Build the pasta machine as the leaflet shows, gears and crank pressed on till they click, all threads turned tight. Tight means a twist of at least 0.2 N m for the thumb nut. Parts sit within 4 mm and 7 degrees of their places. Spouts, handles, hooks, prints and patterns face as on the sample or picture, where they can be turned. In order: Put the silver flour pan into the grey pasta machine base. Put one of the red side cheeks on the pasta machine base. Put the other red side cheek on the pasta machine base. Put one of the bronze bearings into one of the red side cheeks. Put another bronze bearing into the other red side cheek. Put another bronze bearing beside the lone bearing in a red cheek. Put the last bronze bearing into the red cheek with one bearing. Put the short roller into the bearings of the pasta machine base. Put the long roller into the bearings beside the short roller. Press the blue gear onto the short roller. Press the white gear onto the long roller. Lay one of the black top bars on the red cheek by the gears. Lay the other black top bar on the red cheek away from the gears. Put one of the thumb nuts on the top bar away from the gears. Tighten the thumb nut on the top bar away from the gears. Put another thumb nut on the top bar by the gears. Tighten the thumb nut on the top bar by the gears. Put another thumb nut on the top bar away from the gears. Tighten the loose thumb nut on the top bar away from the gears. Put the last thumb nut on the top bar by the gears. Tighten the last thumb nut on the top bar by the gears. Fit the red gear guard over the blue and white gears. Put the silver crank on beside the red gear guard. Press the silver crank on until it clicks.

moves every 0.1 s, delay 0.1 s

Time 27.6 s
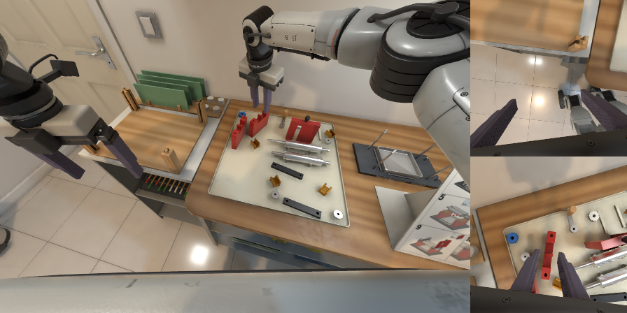C552 R526600380516597520576500435036e557526305 L428589302500600500600500502128e370534256

R501523500
R500530499
R500529500
R500524500
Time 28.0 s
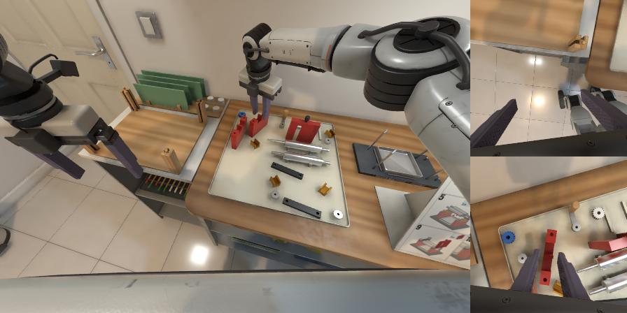C552 R526610380516597520576500435036e557531306 L428589302500600500600500502128e370534256

R500517500
R499511500
R499506500
hold
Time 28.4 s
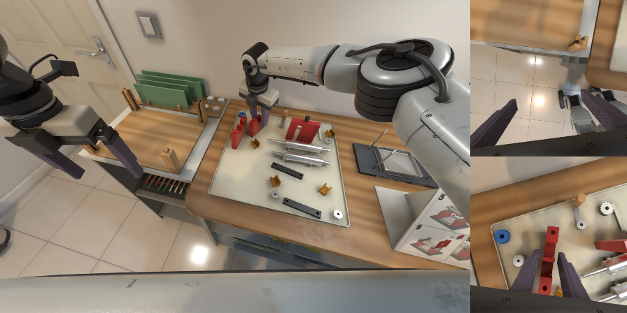C552 R526618380516597520576500435036e556535306 L428589302500600500600500502128e370534256

hold
R501499500500500500464
hold
R500500500
hold
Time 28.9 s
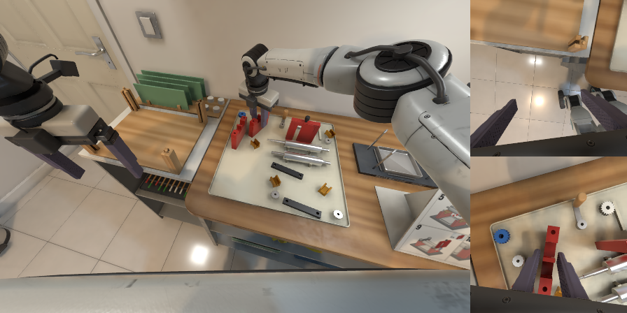C552 R526618380516597520576500435023e557535306 L428589302500600500600500502128e370534256

hold
hold
R500492500
R500481500
R502465500
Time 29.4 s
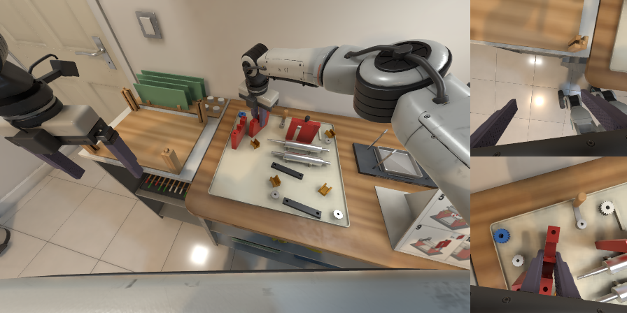C552 R526617380516597519576500435020e557535306 L428589302500600500600500502128e370534256

R505454498
R513450495500499500500e517466495
R523453491500498500500
R534462487500497500500
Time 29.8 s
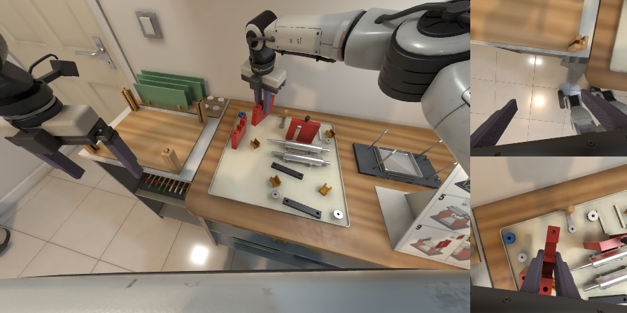C552 R529600379516597520577500436020e562524305 L428589302500600500600500502128e370534256

R541472485499496500500
R546483483499496500500
R549491482499496500500
R550495481500495500500
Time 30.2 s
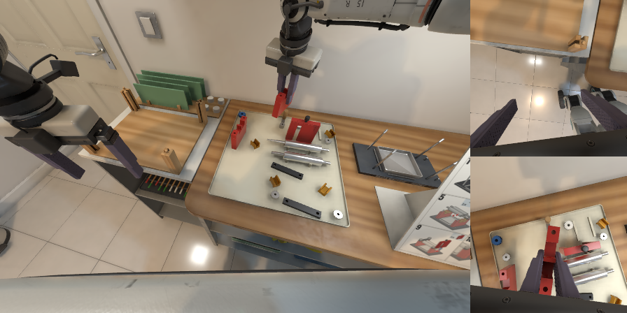C552 R544587374515597521580501440020e581513299 L428589302500600500600500502128e369534256

R550496481500495500500
R550496482499495499500
R550497482499496499500e537499474
R550497481499496499500e536501471
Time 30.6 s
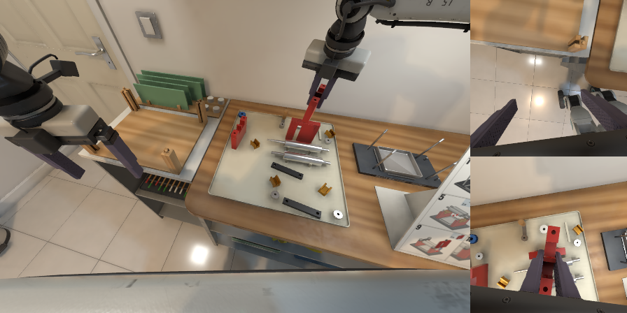C552 R566585365513597522584501446020e603511289 L428589302500600500600500502128e369534256

R550496481500495500500e535505470
R550497482500495500500e533507469
R550497482499496500500
R549497481499496499500
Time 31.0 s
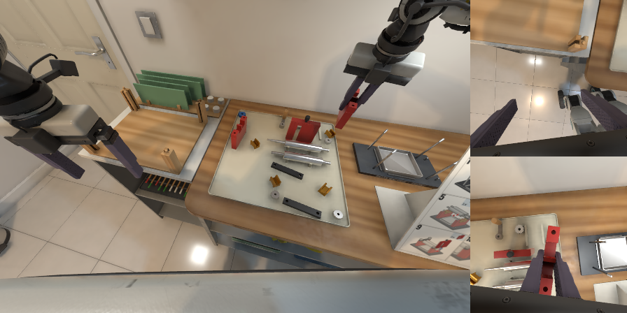C552 R591584356512597523588501453020e618513275 L428589302500600500600500502128e369534256

R549496481500495499500
R549496482500495499500
R550496482500496500500
R550496482500496500500
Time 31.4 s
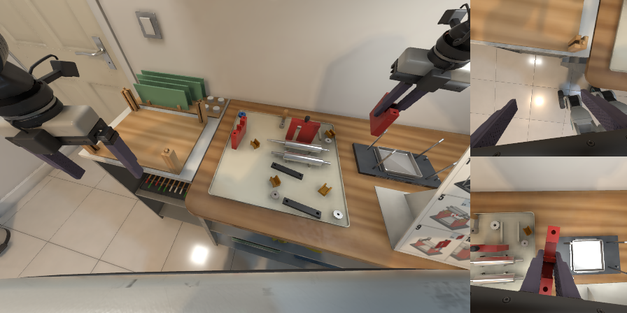C552 R613583348510597523591500459020e629519261 L428589302500600500600500502128e369535256

R550496481499495499500
R550496481499495499500
R549496482500495499500
R549497482500496499500
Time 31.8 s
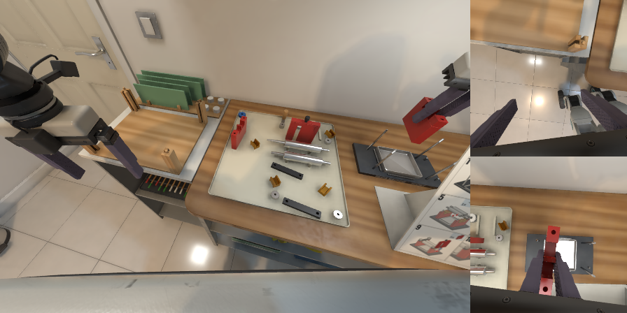C552 R632582341509597523594499465020e635526250 L428589302500600500600500502128e369535256

R549498482500496499500
R546504483500496500500
R540511485500496500500
R524516491
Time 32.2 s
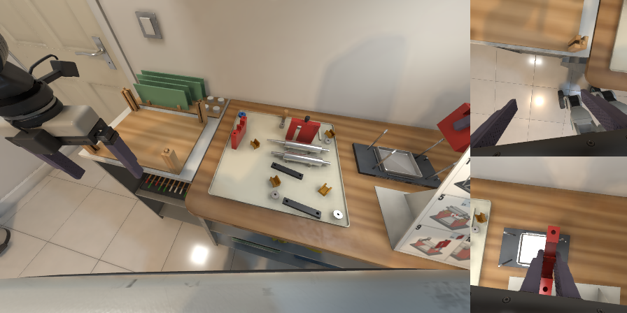C552 R656582332507597524596500473020e638531244 L428589302500600500600500502128e369535256

R509516497500499499500
R501509500
hold
hold
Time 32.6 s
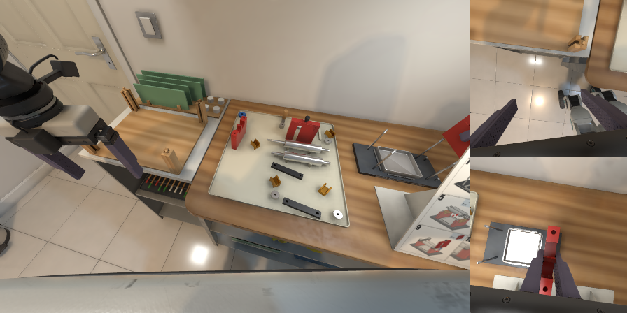C552 R663588329507597523597499475020e638534242 L428589302500600500600500502128e369534256

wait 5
R499503500
R499507500
R499510499500501500500
R499511500
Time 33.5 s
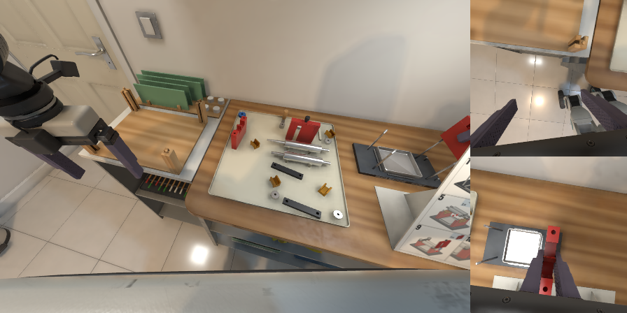C552 R663590330507597523597499475020e638534242 L428589302500600500600500502128e370534256

R500509500
R500507500
R500505499
R500503500
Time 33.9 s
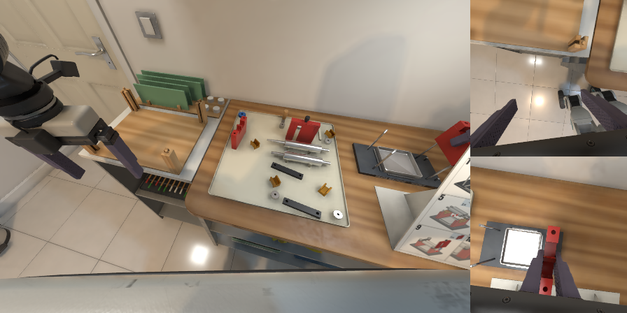C552 R662594330507597523597499474020e638535241 L428589302500600500600500502128e369534256

R500501500
hold
hold
R500504500
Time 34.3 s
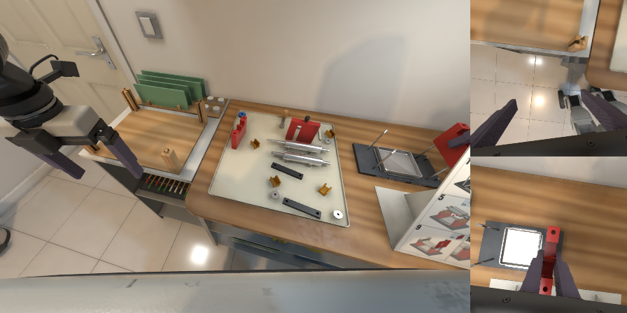C552 R662596329507597523597499474020e638535241 L428589302500600500600500502128e369534256

R500511500
R500520500
R500525500
R500527500
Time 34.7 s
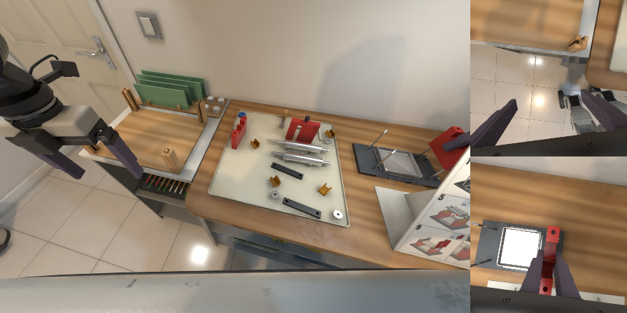C552 R663601330507597523597499474020e638536241 L428589302500600500600500502128e370534256

R500526500
R500522500
R500516499
R499510500
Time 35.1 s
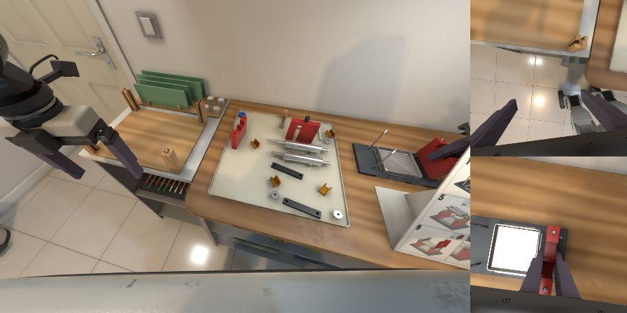C552 R663612330507597523597499474020e638537242 L428589302500600500600500502128e369534256

R499506500
hold
hold
hold
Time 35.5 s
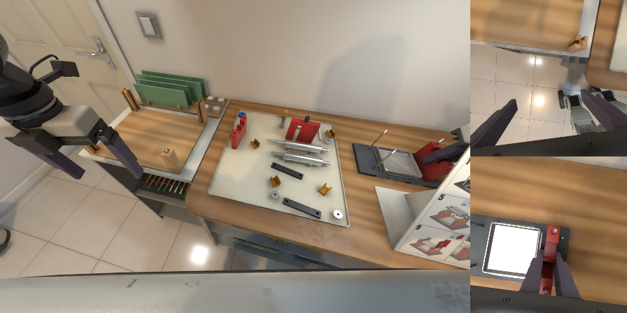C552 R662616330507597524597499474020e638537242 L428589302500600500600500502128e369534256

R500500500500500500511
hold
hold
hold
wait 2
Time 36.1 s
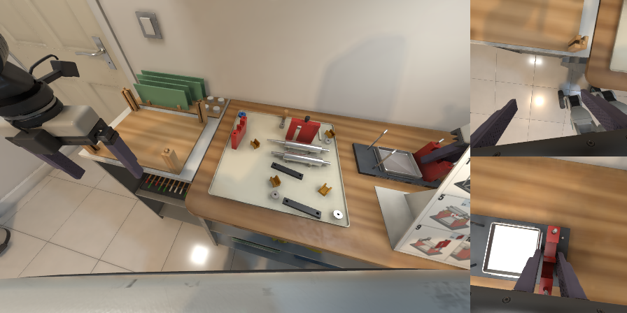C552 R663616330507597524597499474031e638537242 L428589302500600500600500502128e370534256

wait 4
R501501500
hold
hold
hold
R500491500
R500480500
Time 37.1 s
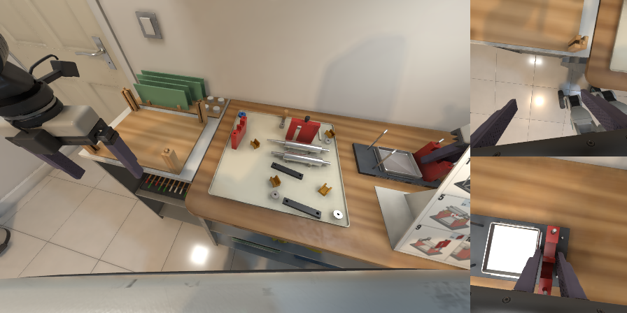C552 R663616330507597524597499474031e638537242 L428589302500600500600500502128e370535256

R498466500
R493459500499500500505
R476468505
R459484510498501501500
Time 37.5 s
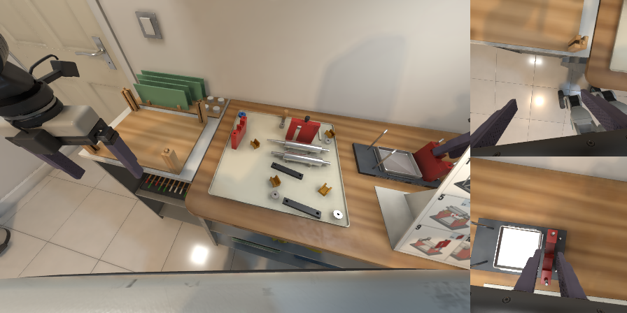C552 R662605330507597524597499474031e639537241 L428589302500600500600500502128e370534256

R449495512497502501500
R447500513497501501500
R447502512498501501500
R446502512498501502500
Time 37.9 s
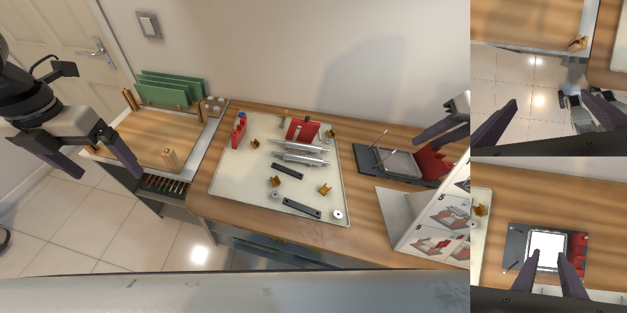C552 R641598335507598520596499473036e638534246 L428589302500600500600500502128e370534256

R446501512498501502500
R447501513497501501500
R447501512497502501500e486486531
R446501512498502502500e484486531
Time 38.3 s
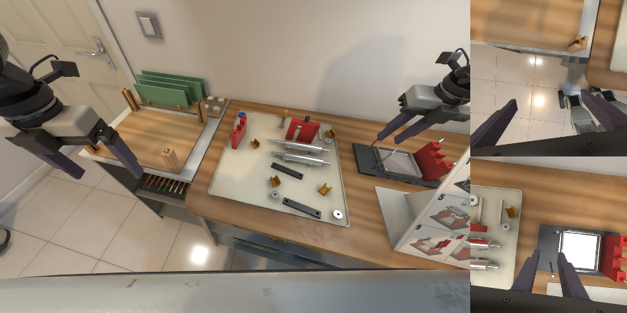C552 R618599340506598517596499471036e634530257 L428589302500600500600500502128e370534256

R447500513498501502500e482489531
R447501512498501502500e480491531
R447501512498501501500
R447501512498501501500
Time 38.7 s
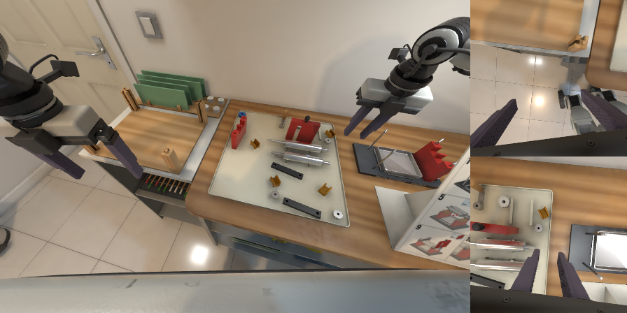C552 R594599346505599513595500468036e626525271 L428589302500600500600500502128e370534256

R447501512498501501500
R447500513498501502500
R447501513498502502500
R447501513498502501500e462495528
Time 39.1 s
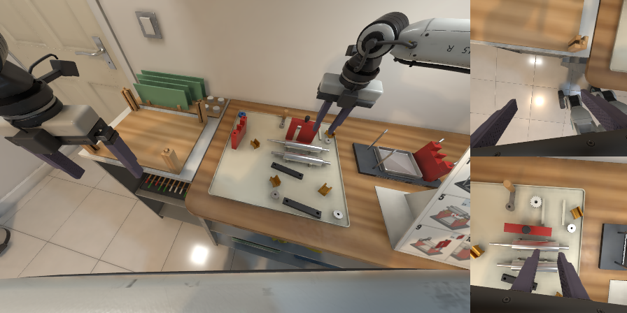C552 R570600351504599509594500467036e613523285 L428589302500600500600500502128e370534256

R447501512498501501500
R447500512499501501500
R447501512498501501500
R447501513498501501500
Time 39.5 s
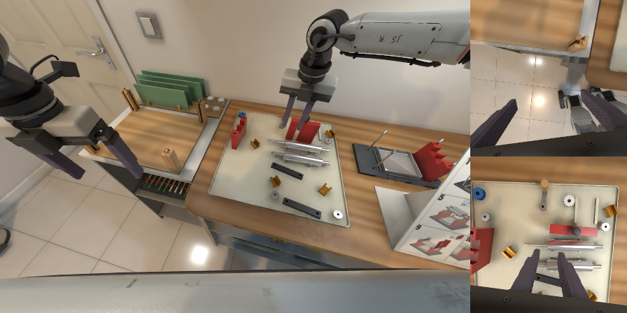C552 R547600356503600506593500464036e595522297 L428589302500600500600500502128e370534256

R447501513499501501500
R447500512499501502500
R449501512498501502500
R452501512498501501500
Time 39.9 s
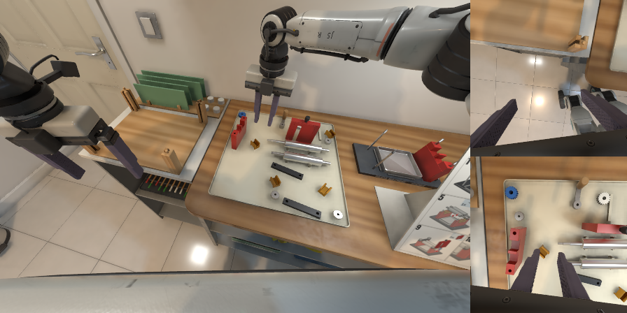C552 R523601362501600503593500463036e572525305 L428589302500600500600500502128e370534256

R463501509
R476500506500501500500
R489499504
hold
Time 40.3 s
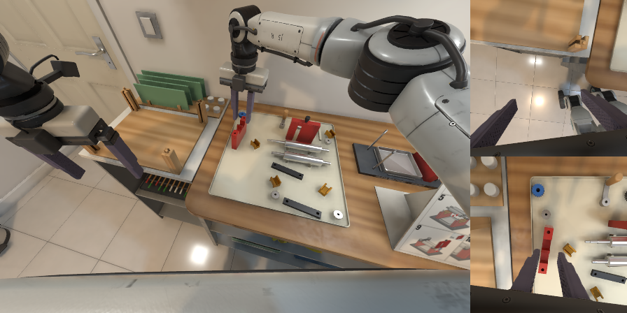C552 R507601365501600500592499461036e551530305 L428589302500600500600500502128e370534256

hold
hold
hold
hold
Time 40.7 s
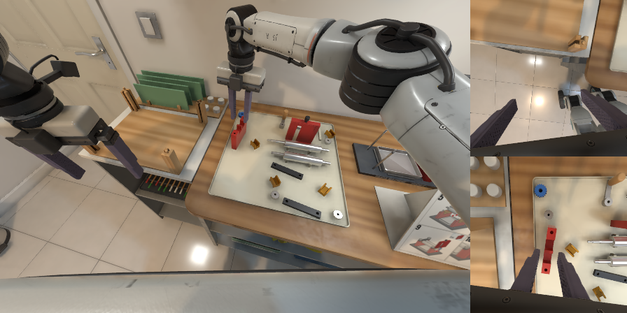C552 R506601366500600500592500461036e549531305 L428589302500600500600500502128e370535256

R501500501
hold
hold
hold
R500506500
